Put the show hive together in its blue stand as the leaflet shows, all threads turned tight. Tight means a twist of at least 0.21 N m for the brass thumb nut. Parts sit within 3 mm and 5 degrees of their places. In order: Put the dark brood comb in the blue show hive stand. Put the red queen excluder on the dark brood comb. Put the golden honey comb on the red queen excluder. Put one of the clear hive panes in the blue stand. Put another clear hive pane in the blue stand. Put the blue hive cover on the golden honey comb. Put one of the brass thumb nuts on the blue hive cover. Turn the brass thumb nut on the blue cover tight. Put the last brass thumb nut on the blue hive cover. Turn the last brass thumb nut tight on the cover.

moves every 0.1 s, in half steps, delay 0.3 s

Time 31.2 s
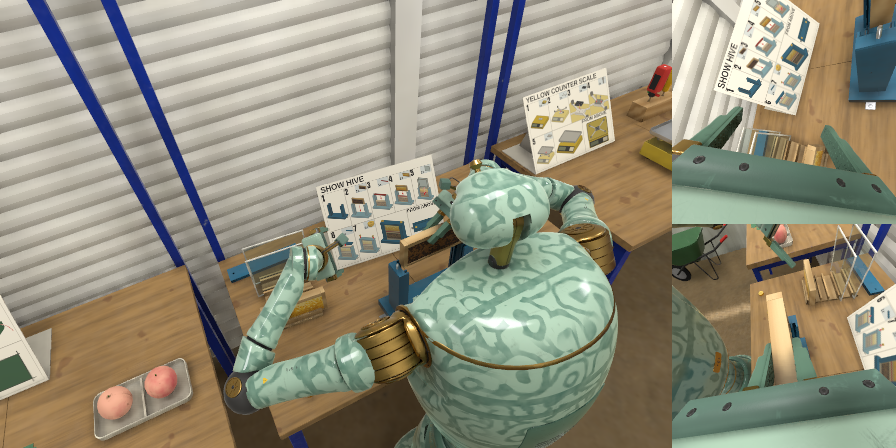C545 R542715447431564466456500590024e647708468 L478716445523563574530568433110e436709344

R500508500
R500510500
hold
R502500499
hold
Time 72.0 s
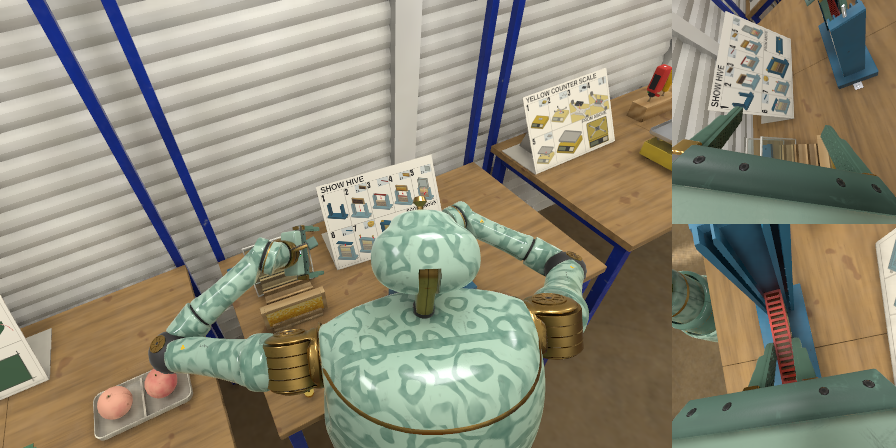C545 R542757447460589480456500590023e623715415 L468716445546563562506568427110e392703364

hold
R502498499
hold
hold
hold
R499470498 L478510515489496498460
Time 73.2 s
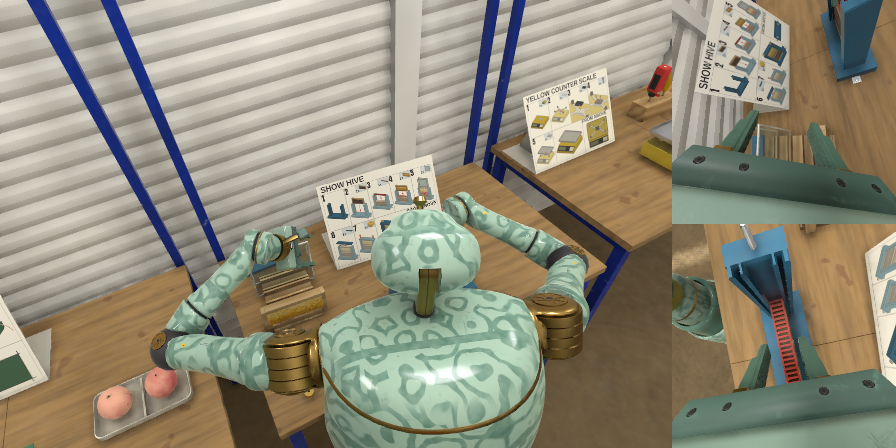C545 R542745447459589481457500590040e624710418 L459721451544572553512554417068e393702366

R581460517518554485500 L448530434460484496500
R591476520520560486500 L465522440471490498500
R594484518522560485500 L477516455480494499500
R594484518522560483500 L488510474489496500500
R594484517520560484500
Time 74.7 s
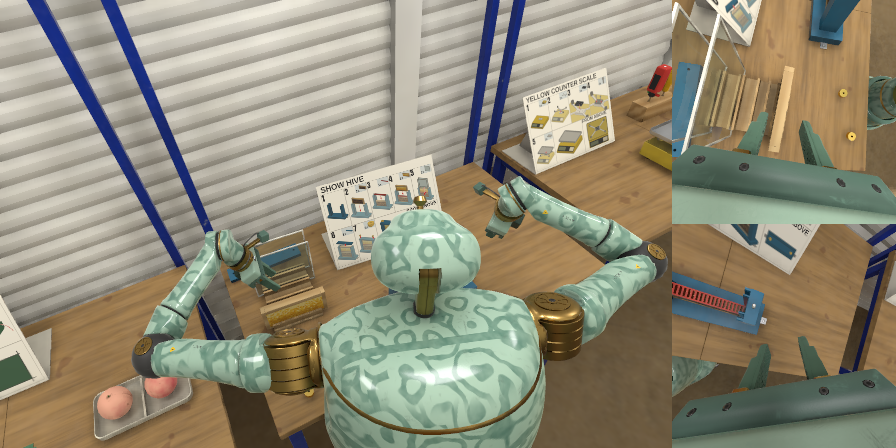C545 R590718457500590543552463577040e650690399 L435734435544588516534500406045e389694358

hold
L499500498
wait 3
L511524502
L522548507
L529564510
L532570512500498500500
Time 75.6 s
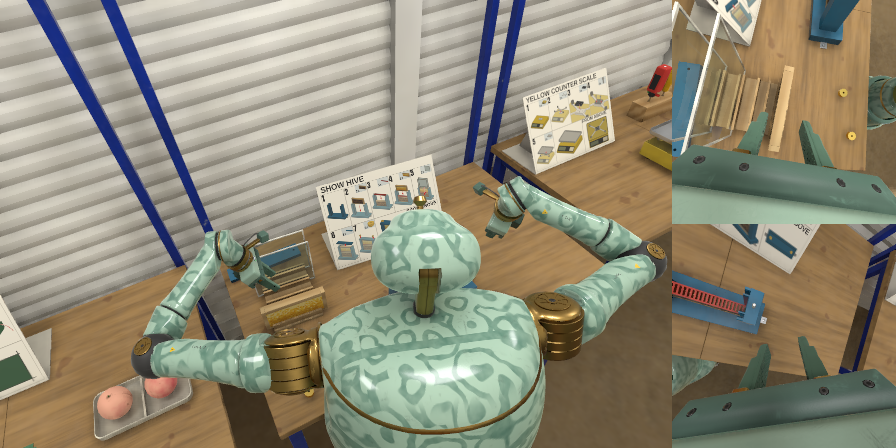C545 R590718457500590543552463577040e650690399 L435735435544588516534500406045e389694358

L534574511
L531570510500498500500
L526562507
L519554506
L510544503
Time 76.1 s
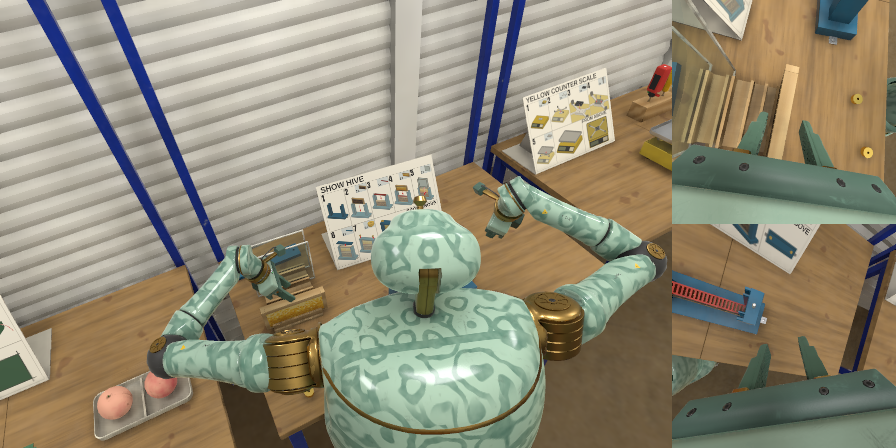C545 R590718457500590543552463577040e650690399 L444755438544588516535499406045e393705363

L507532502
L504516500
L502506499
hold
hold
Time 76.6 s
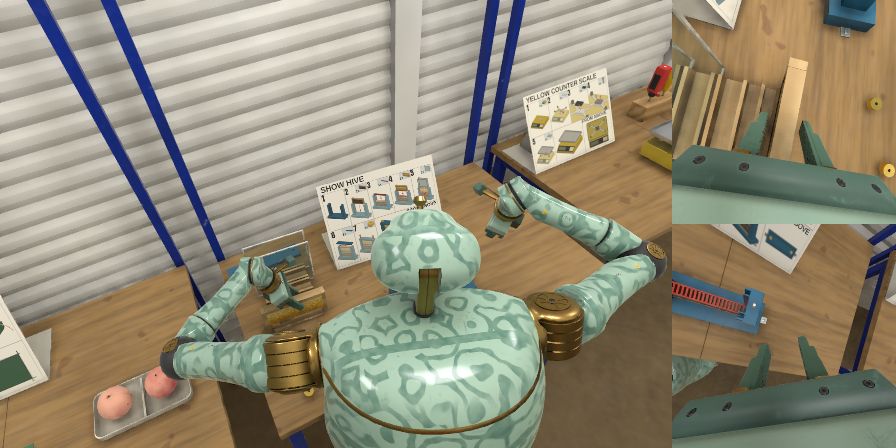C545 R590718457500590543552463577040e650690399 L448766440544588516535500406045e395710364

L499498498500500500460
L499498498500500500460
L500498500500500500460
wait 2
L499500498500500500473
L499496498
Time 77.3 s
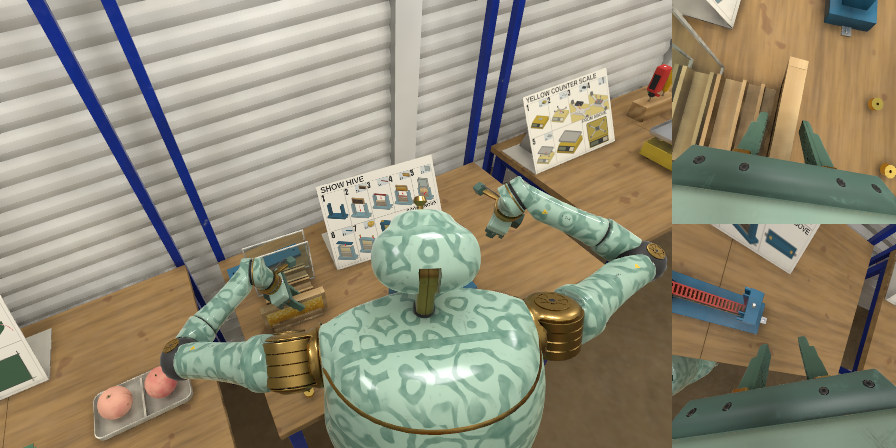C545 R590718457500590543552463577040e650690399 L448766440544588516535500406042e396711364

L499482498
L500462500
L500438500
L500420500
L500420500
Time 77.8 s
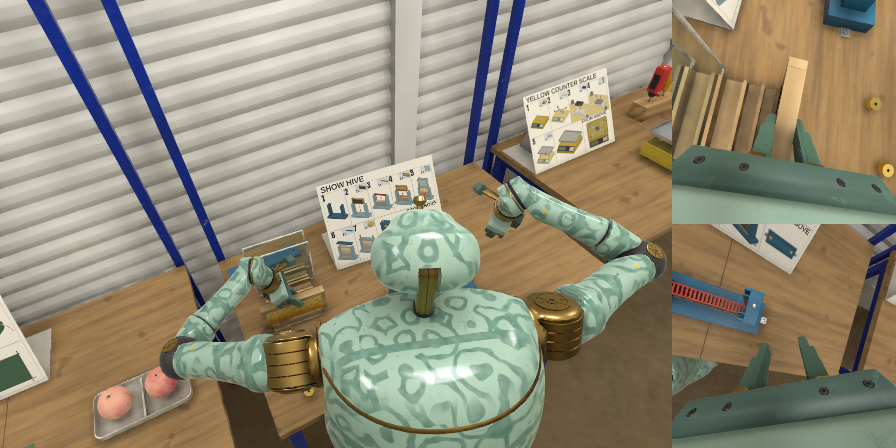C545 R589718457501590543552463577040e650690399 L447764439544588516535499406024e395710364

L500428500
L500442500
L500456500
L499476498
hold
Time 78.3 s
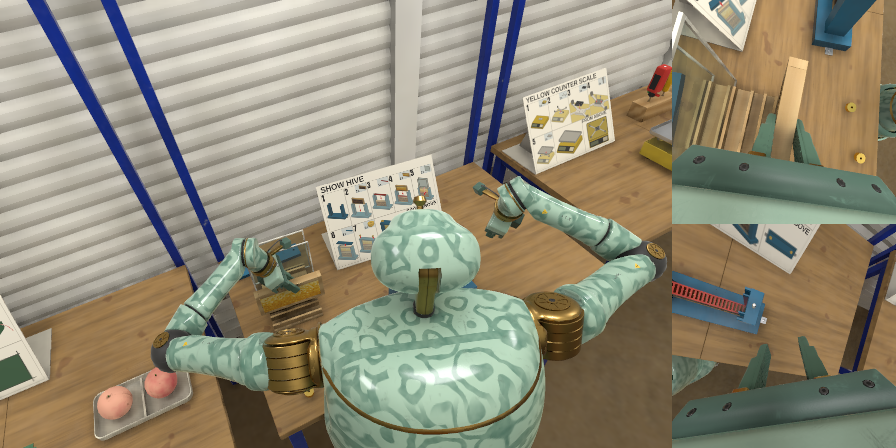C545 R590718457500590543552463577040e650690399 L447745440544589516535499406024e393703365

hold
hold
L527482503
L555466505501498502500
L577454508
L589448510
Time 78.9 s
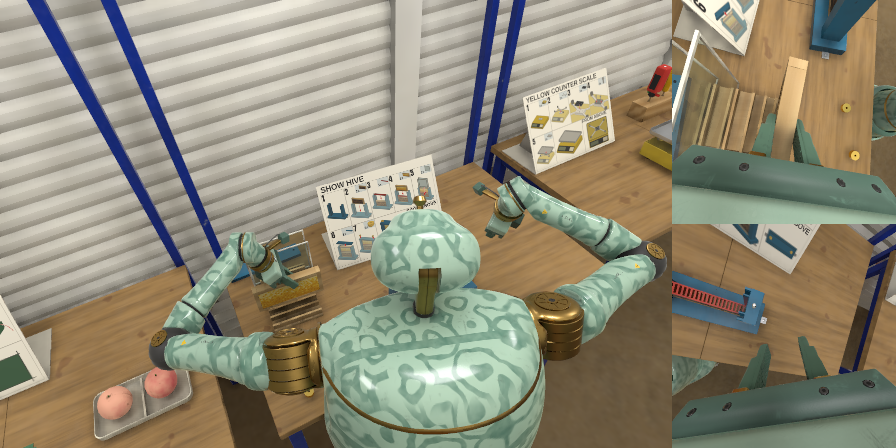C545 R590718457500590543552463577040e650690399 L447741440544588516535500406024e393701366

L593444510499498498500
L596444511e546506577
L596446511502498499500e553502579
L598446511e559494578
L597450509
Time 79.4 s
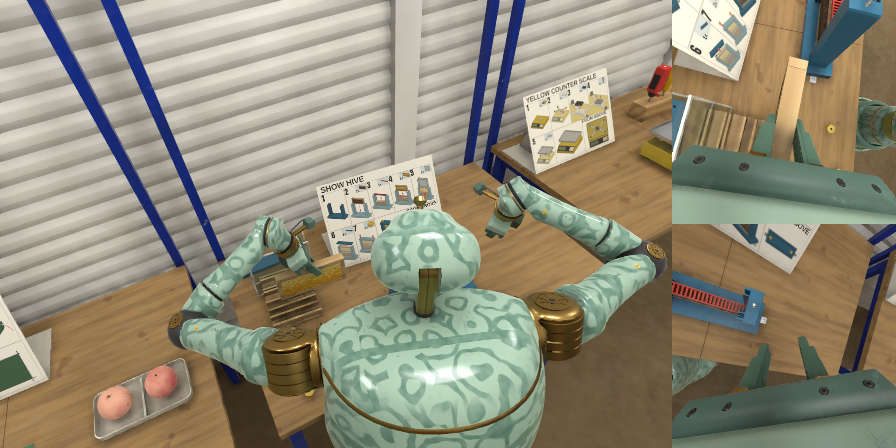C545 R590718457501590543552463577040e650690399 L468730442543589516537499407024e399703381

L599454508500498500500
L602458509
L602460511502498499500
L602464511501498497500
L604468511501498497500e591482550
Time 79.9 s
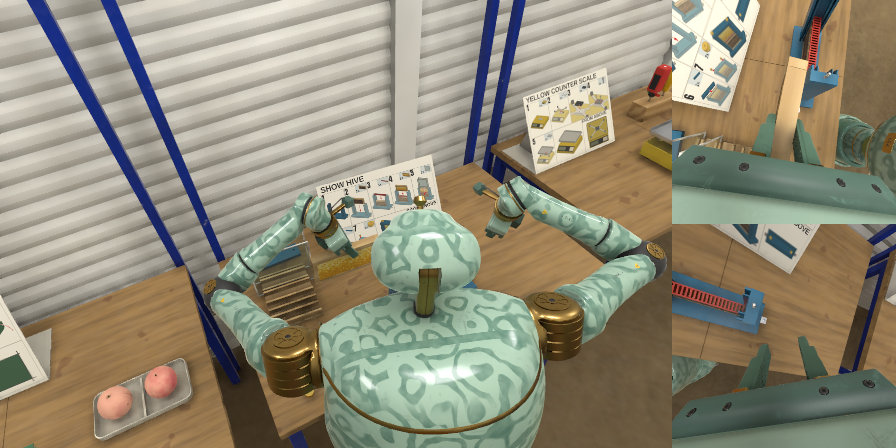C545 R590718457501590543552463577040e650690399 L495717445543589517539500408024e416701402

L605474512502498499500e597482543
L606478510500498500500
L606476510499496498500
L602478511
L591488511502498499500
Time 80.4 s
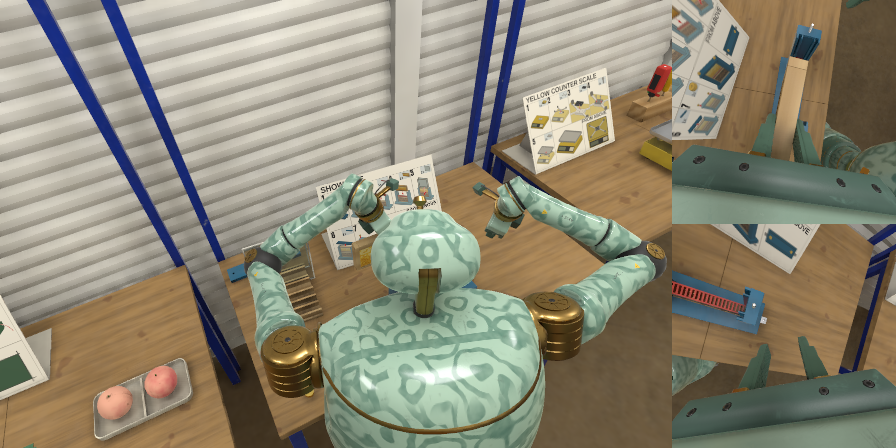C545 R590718457501590543552463577040e650690399 L524709449542589519540500408024e441695417

L576498508
L546514504e544512499
L518528502
L503520501
hold
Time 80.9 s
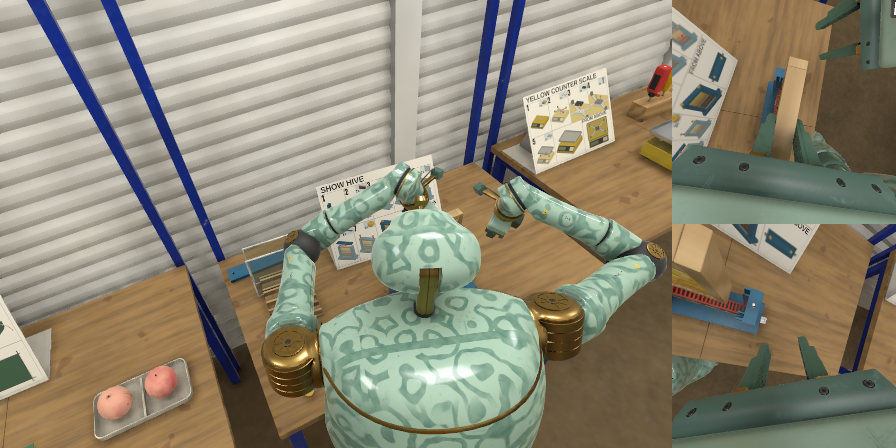C545 R590718457501590543552463577040e650690399 L550705452542589519542500409024e465688422

hold
hold
L497500499500498500500
L497502503503496501500
L498504505e494492502
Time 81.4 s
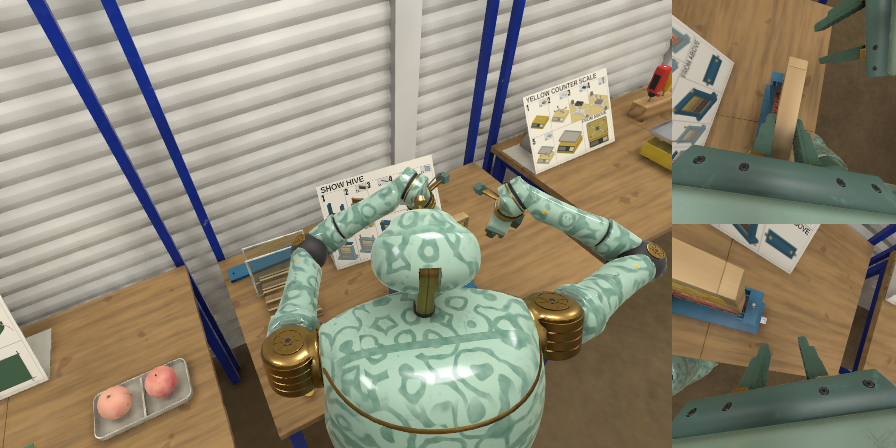C545 R590718457500590543552463577040e650690399 L553710453542588520542500409024e467692422

L499504503e490490502
L498506501e492496501
L499506498e496502500
L499506498e497504499
L499506498e497504499
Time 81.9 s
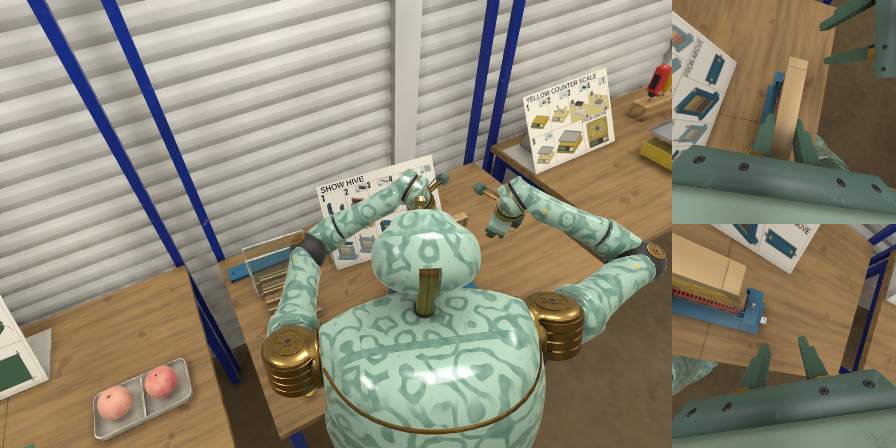C545 R590718457500590543552463577040e650690399 L552711454542588522544501410024e466691422

L499506498
L499506498
L499506498
L499506498502498499500
L499506498
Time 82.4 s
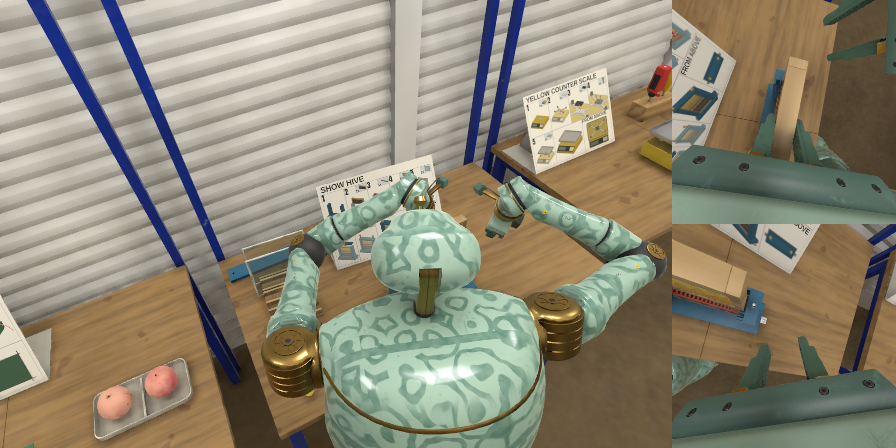C545 R590718457500590543552463577040e650690399 L552714454542588521544501410024e465692422

L499506496500500500500
L499504498
hold
L499496498
hold
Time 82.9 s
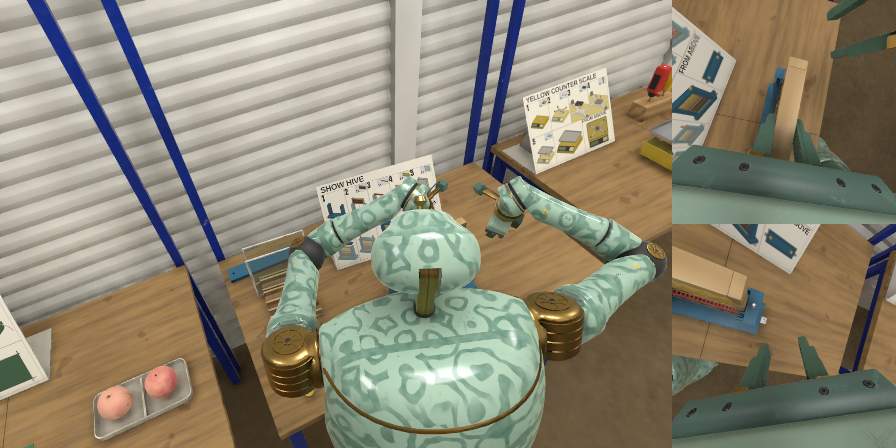C545 R590718457500590543552463577040e650690399 L552717454542588522544502410024e465694421

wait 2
L499522498
L499550498
L499564498
L499562496e491526493
L499552496e492518495
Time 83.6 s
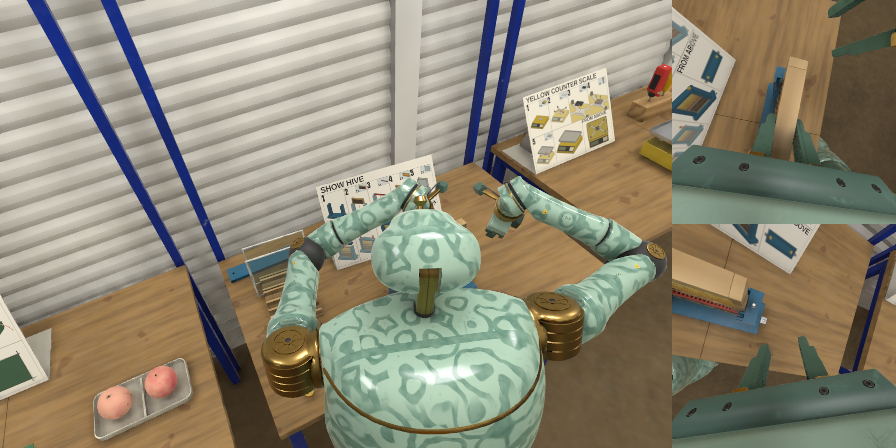C545 R590718457500590543552463577040e650690399 L552719454542588522544502410024e465695421

L499538496e496518495
L499528498e499516496
L499520498
L499510498
hold
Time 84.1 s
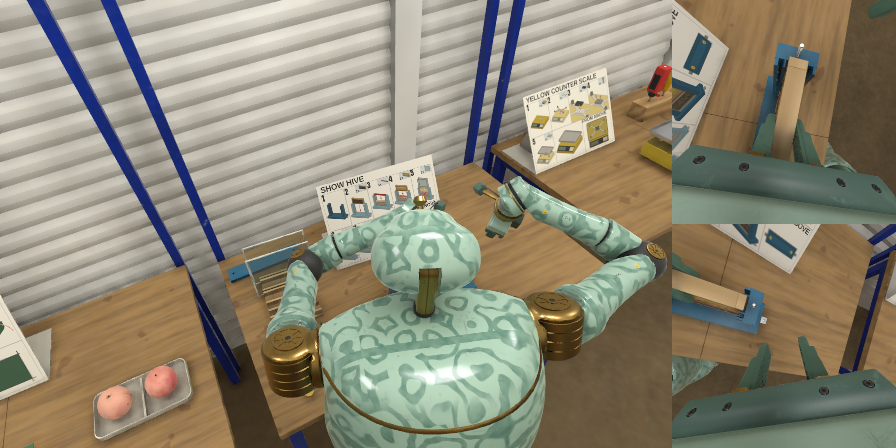C545 R590718457500590543552463577040e650690399 L552735454542588522544502410024e463704419

hold
L499500498500500500516
hold
hold
hold
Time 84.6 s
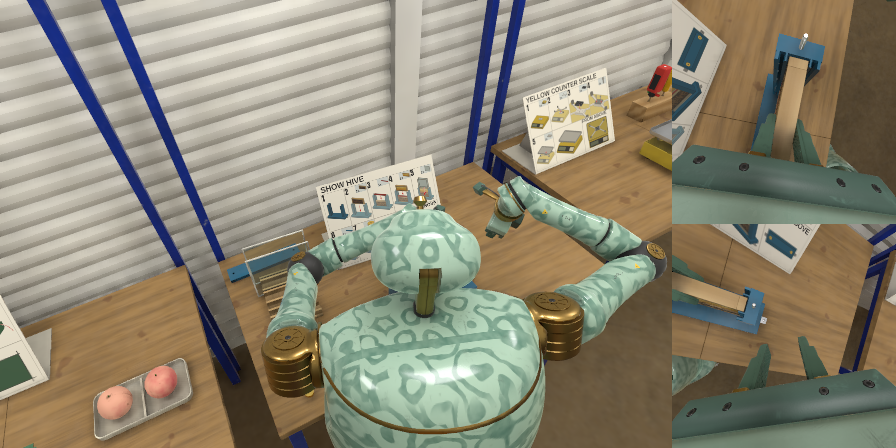C545 R590718457500590543552463577040e650691399 L552738454542588522544501410025e463705419

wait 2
R501472485501508504500 L496472500
R502444471501518508500 L485444499
R503422461502526510500 L458436501
R502410454502530512500e503452501 L429442505500502500500
R503404450502530512500e506436493 L407458509
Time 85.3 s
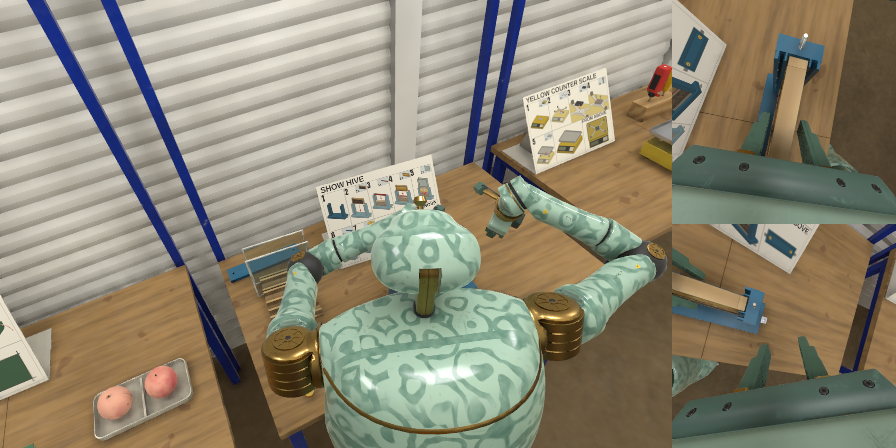C545 R590716456500590543554464576040e650690399 L552736454542588522544501410040e462704419

R503404452500530513500e504430492 L398476508500504500500
R504414454500528513500e501436491 L394484507
R503426461502526510500e500442489 L394486507498504501500e450498486
R503440469501520508500e498452490 L394486507e418494469
R502456478500514506500e498464490 L392488508500502500500e414484464
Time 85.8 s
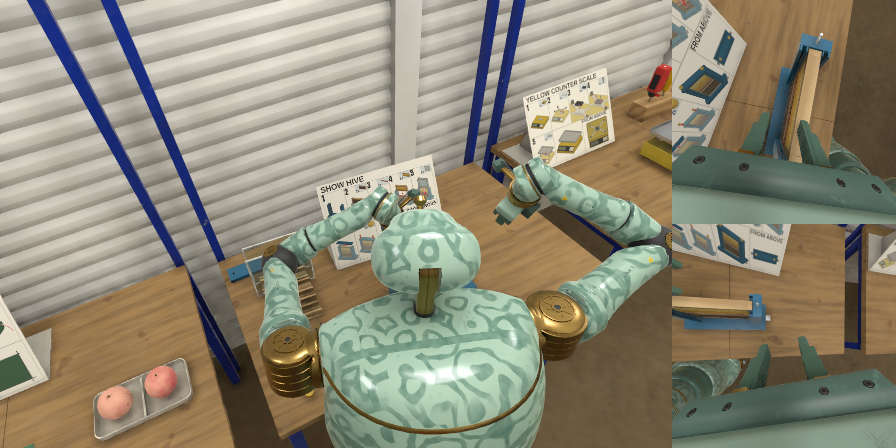C545 R591690443502590544577470556040e651672398 L530722455542588522543502410040e440697417

R500476487499508503500 L392488508500504500500e423486460
L394486507498504501500e431488457
L394486507e437486457
R502500499 L396486508499502503500
L396484508501504502500
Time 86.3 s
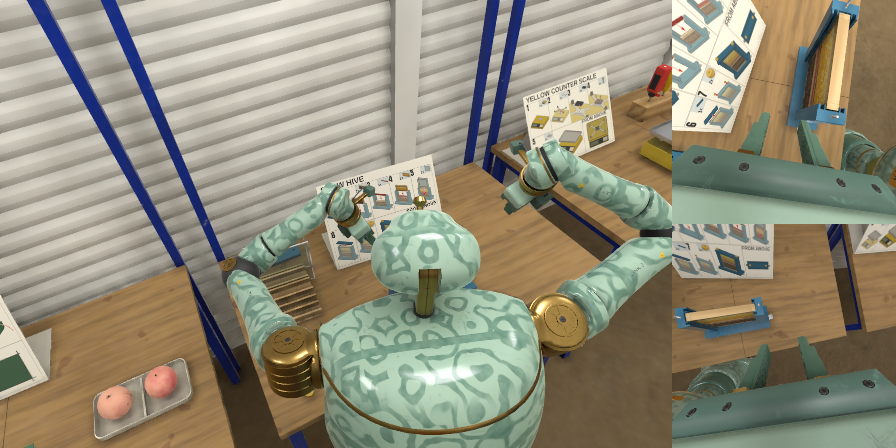C545 R592678437504589545586474544040e651665396 L503719457543588520541502409040e423695409

L394484507500504500500
L394486507
L396486508498502501500
L396486508
L396486508501502502500
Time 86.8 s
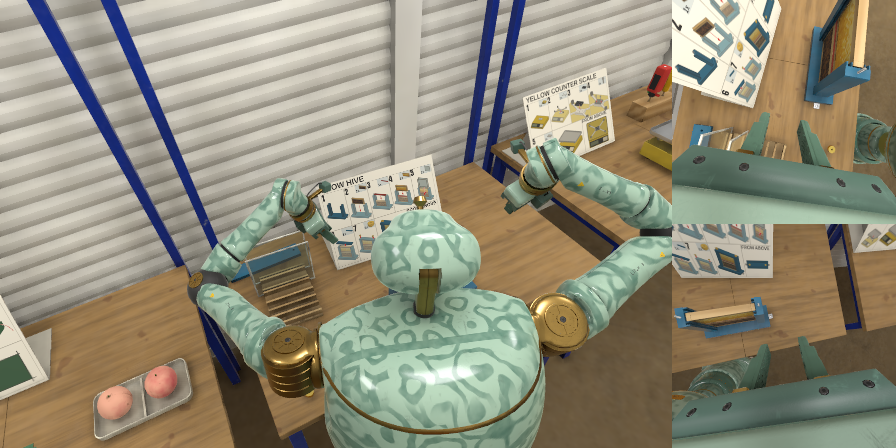C545 R592678437504590544586474544040e651664396 L471714459543588519538501407040e405690394

L396486508500504500500
L398486508
L407486507499502503500
L419488506499502503500
L438490506
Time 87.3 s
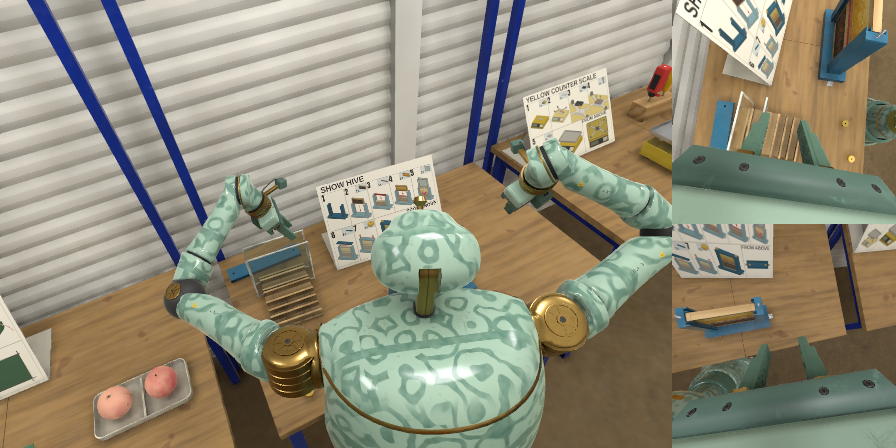C545 R592678437504589544586474544040e651664396 L445711461544588517536501407040e399686387

L456494503
L477496502
hold
L500498500
hold
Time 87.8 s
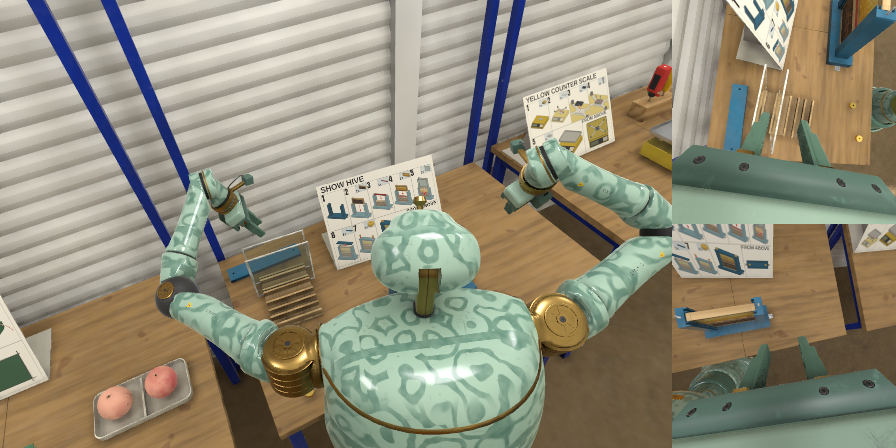C545 R592678437504589544586474544040e651664396 L425708463544589516534500406040e398681385

L502502499500502500490
L509522501
L516544503500498500500
L521560505
L524568506
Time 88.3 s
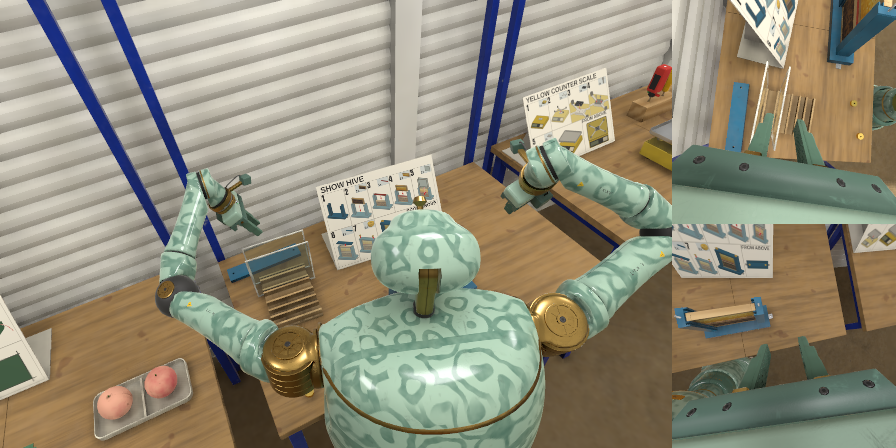C545 R592678437504589544586474544040e651664396 L425709463543589516534500406030e398681385

L525570505
L523566504500498500500
L518558504
L514548503
L509538501
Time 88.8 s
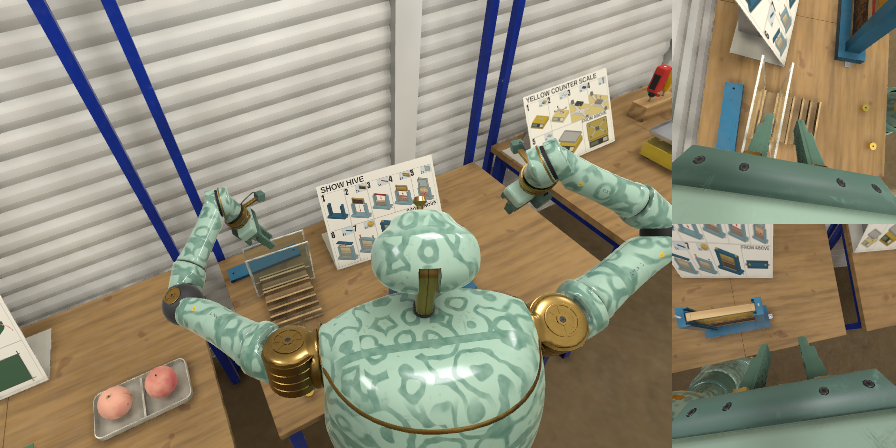C545 R592678437504590544586474544040e651664396 L431726465543589516535500406030e399689385

L504530500
L502516499
L500504500
hold
hold
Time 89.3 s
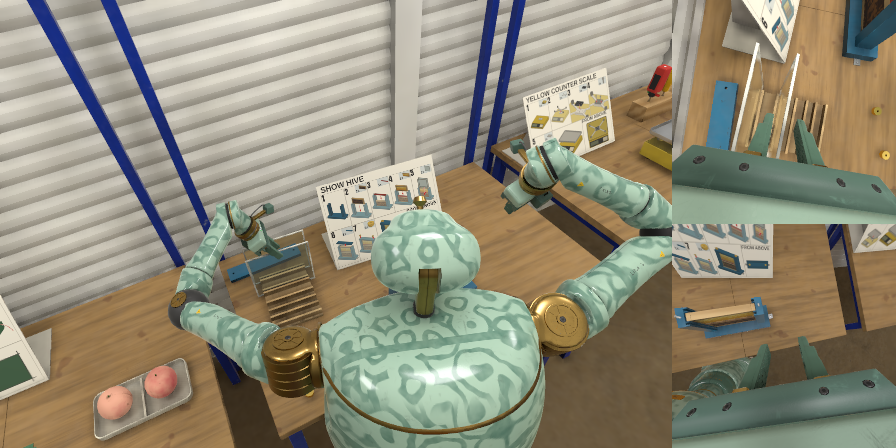C545 R592678437504590544586474544040e651664396 L434738466543589516535500406030e400695386

L500498500502500499470
hold
L501500497
L501500497
hold
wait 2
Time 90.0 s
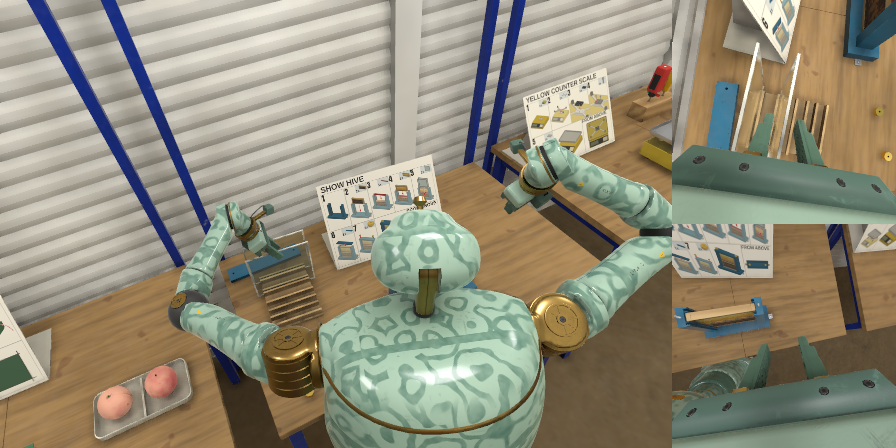C545 R592678437504590544586474544040e651664396 L434738466543589517535501406030e400695385

hold
L501496497
L501482497
L499464498
L501448497
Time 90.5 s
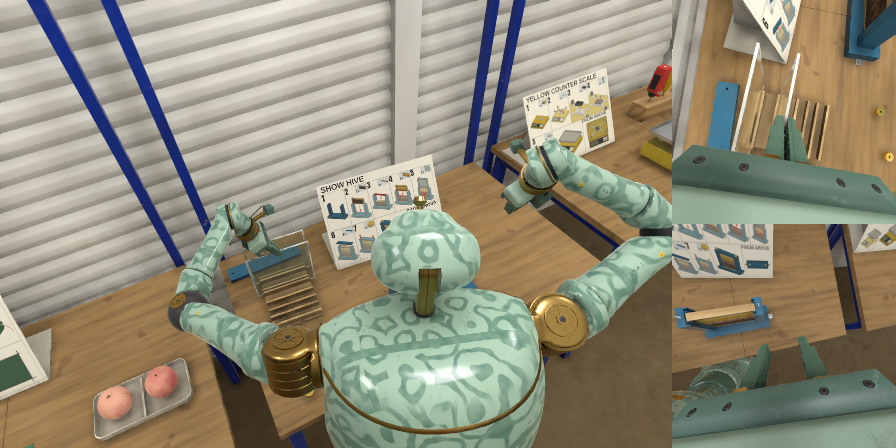C545 R592678437504590544586474544040e651664396 L434738466543589518535502406004e400695385

L501440497
L500446500
L500460500500500500500
L500478500
hold
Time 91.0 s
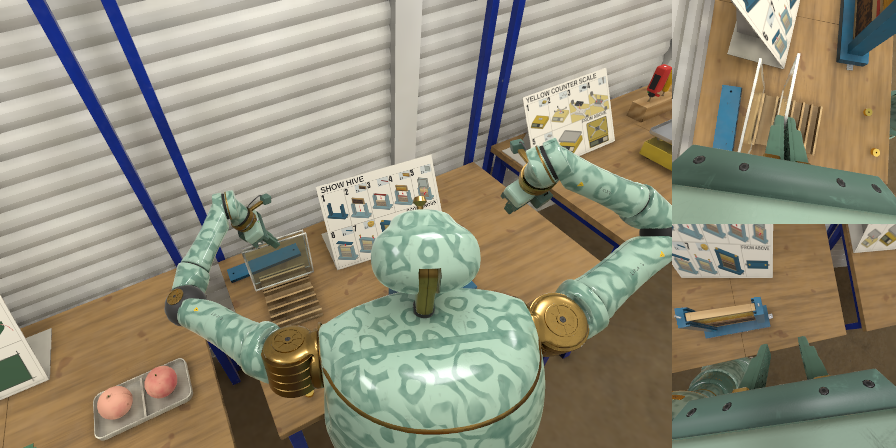C545 R592678437504589544586474544040e651664396 L434727466543589517535501406003e399691386

hold
L526484495
L552472489
L572462486500498500500
L584456484
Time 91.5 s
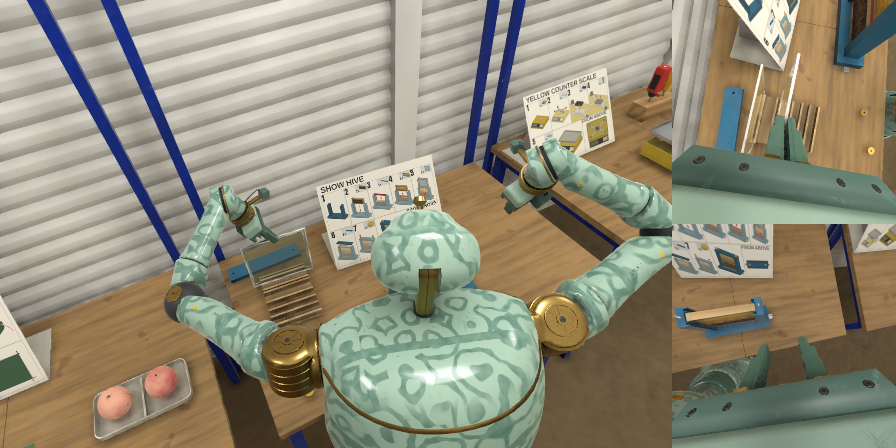C545 R592678437504590544586474544040e651664396 L434723466543589517536500407003e399689387

L590452484500498500500e518496525
L594452482e525498533
L592452483e528492536
L592452483500498500500
L592454483
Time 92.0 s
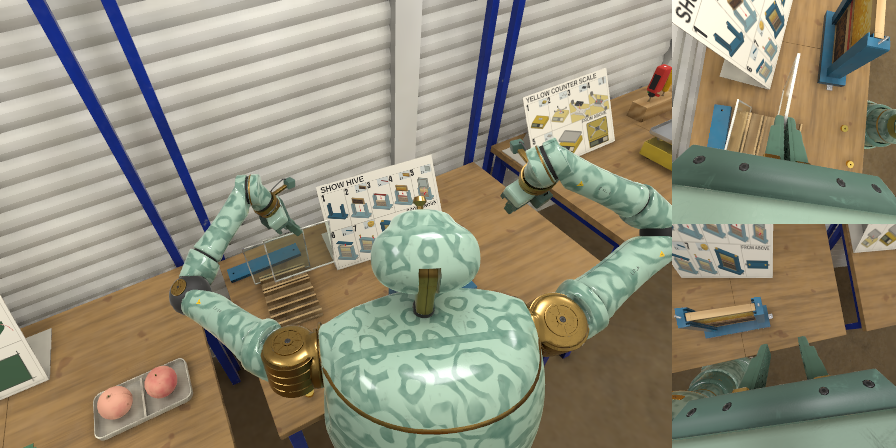C545 R592678437504590544586474544040e651664396 L456712462542589518537501407003e402687390

L592454483
L592452483499498498500
L592452483
L590452484
L590452484500498500500
